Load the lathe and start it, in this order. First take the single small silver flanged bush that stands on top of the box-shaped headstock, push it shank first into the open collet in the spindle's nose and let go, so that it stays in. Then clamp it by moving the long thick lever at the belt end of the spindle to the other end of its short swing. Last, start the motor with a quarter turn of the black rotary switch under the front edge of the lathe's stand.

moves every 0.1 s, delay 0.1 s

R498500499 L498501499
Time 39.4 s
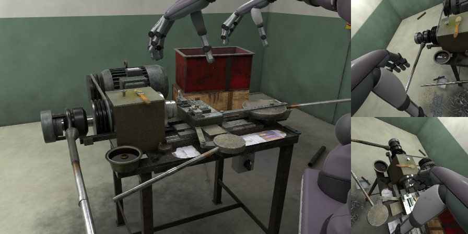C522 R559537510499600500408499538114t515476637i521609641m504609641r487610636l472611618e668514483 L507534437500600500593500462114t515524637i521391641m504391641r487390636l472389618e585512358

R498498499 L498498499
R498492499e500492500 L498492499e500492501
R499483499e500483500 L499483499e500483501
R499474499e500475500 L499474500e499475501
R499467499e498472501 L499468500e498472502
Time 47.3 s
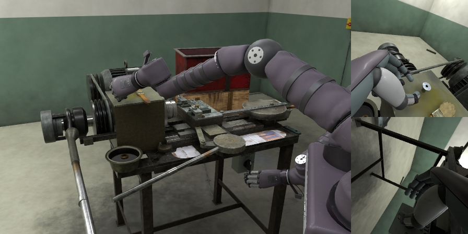C522 R591691545465534588408505462040t515515639i521569641m504569640r488570636l473573621e692601531 L450588536485560578598500519013t515479639i515437641m507465580r491468571l478468563e557537442

R502491503509499509500
R502494502506500505500
R501496500504500503500
hold
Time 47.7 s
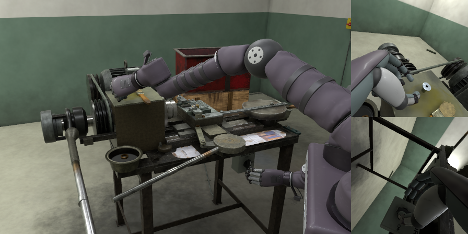C522 R591688547462522590408500462040t515515639i521569641m504569640r488570636l473573621e694603529 L450588536485560578598500519013t515479639i515437641m507465580r491468571l478468563e557537442

hold
R500500500
hold
hold
hold
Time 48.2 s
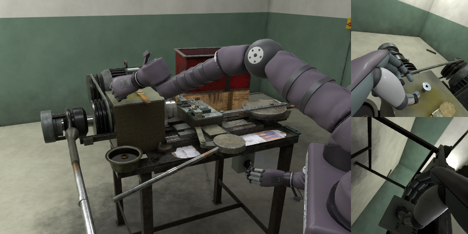C522 R591688547462520590408499461040t515515639i521569641m504569640r488570636l473573621e694604529 L450588536485560578598500519013t515479639i515437641m507465580r491468571l478468563e557537442

L499500498
hold
L499500497
hold
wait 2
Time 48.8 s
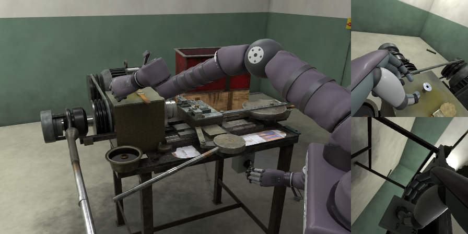C522 R591688547462520590408499461040t515515639i521569641m504569640r488570636l473573621e694604529 L450588536485560578598500519013t515479639i515437641m507465580r491468571l478468563e557537442

L500507505
L500514510
L499517516
L498514519
L497508520
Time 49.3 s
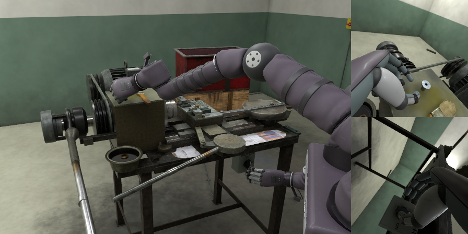C522 R592688547462520590408499461040t515515639i521569641m504569640r488570636l473573621e694604529 L450592540485560578598500519013t515479639i515437641m507465580r491468571l478468563e554542443

L496504518
L496500514
L496500511
L496500507
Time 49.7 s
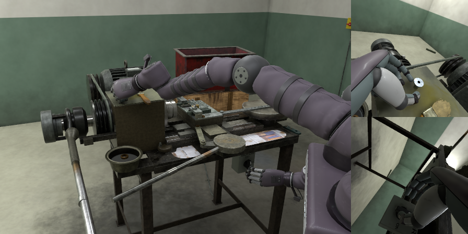C522 R592688547462520590408499461040t515515639i521569641m504569640r488570636l473573621e694604529 L449593546485561578598501519013t515479639i515437641m507465580r491468571l478468563e548550441

hold
hold
hold
hold
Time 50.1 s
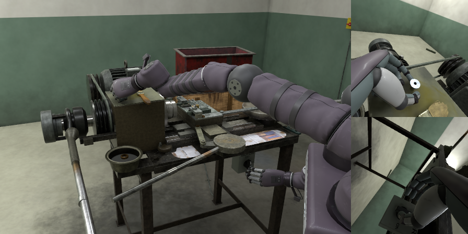C522 R592688547462520590408499461040t515515639i521569641m504569640r488570636l473573621e694604529 L448593547485560578598501519013t515479639i515437641m507465580r491468571l478468563e547553440

hold
L500499499t500494500i500506500
hold
Li500506499
Lt500496500i500506499
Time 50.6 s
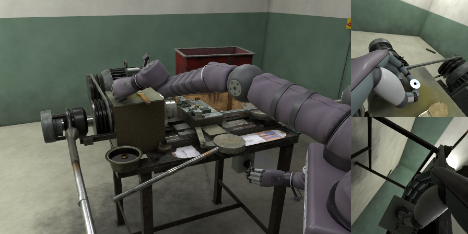C522 R591688547462520590408499461040t515515639i521569641m504569640r488570636l473573621e694604529 L448593547485560578598500519005t515474639i515443641m507465580r491468571l478468563e547553440

Lt500496500i500505500
Li500504500
Lt500496500i500505500
Lt500499500i500503499r500500499
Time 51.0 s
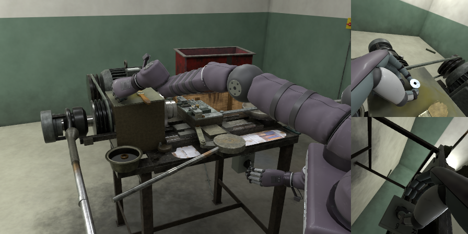C522 R591688547462520590408499461040t515515639i521569641m504569640r488570636l473573621e694604529 L448593547485560578598500519000t515471640i515447641m507465580r491468571l478468563e547553440

Lt500495498i501506497m500500498r500500498l500500498
Lt500491497i501510495m500500496r500500496l500500497
Lt500490497i501509496
Lt501490498m500500496r500500496l500499497
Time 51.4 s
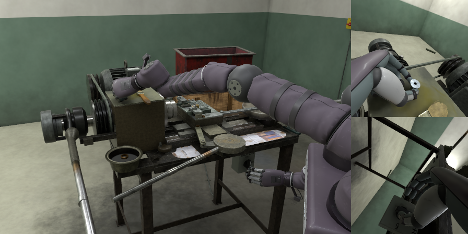C522 R591688547462520590408499461040t515515639i521569641m504569640r488570636l473573621e694604529 L448593547485560578598500519000t515470639i515449640m507465577r491468567l478468560e547553440

Lm500500496r500499496l500499497
Lm500500496l500499497
Lm500500496r500499497l500499497
Lm500500496r500499497l500499497
